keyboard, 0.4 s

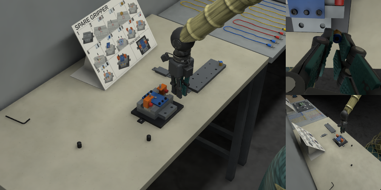R 143 1057 1337, 0 100 1, 79 0 61, 13. Base. Camera 1164, 0 63 78, 100 0 0

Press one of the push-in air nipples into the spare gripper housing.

> a38 f21 s51 x13
